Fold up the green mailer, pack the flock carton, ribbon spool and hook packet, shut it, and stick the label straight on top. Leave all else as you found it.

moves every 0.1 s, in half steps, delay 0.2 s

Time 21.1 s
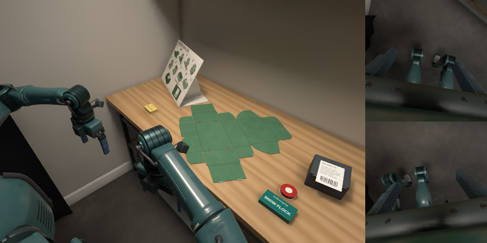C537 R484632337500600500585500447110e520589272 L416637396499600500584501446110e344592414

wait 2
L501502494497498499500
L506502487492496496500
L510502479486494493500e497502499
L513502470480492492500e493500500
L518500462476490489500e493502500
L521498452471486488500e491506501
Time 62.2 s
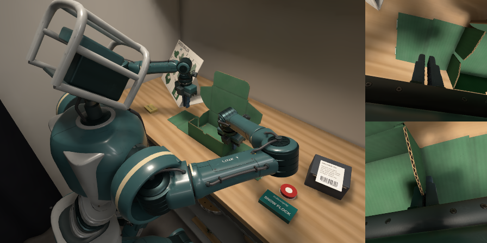C537 R555669425524595522567500426002e559597343 L502649481501600501567500426007e427601488

L451574555501500501500
L477588528
L495576509
L500552503
L501526501
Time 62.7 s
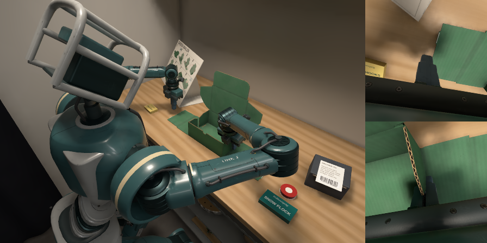C537 R555669425524595522567500426002e559597343 L487665497500600500567500425000e412607490

hold
hold
L507506493
L512504487
L516504482
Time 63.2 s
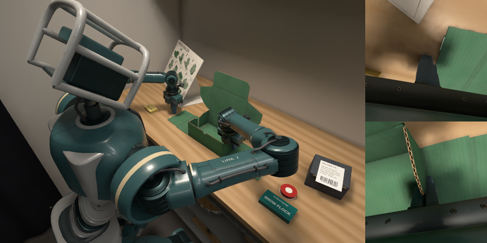C537 R555669425524595522567500426002e559597343 L486671497500600500567500425000e412609490

L515504484
L511496488497498497500
L508488494493498493500
L507478496490500490500
L508474494487502488500
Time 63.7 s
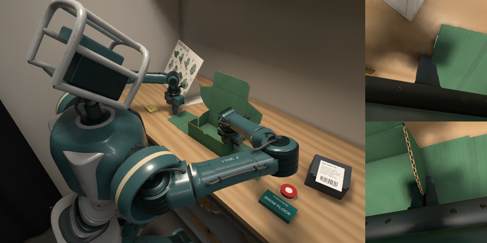C537 R555669425524595522567500426002e559597343 L488671495501600500567499426000e413609490

L508470491485500486500
L510466490481500485500
L518466481478500482500
L529468472477500478510
L538470459477500478500e497500500
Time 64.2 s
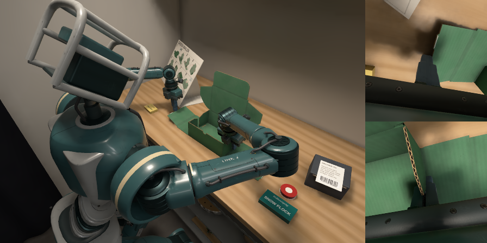C537 R555669425524595522567500426002e559597343 L489663494512598487566483427000e409609490

L549470447477502478523e506502500
L552456445482502484500e518494501
L551438446490500490519
L559436440500500500500
L564452434509500508519
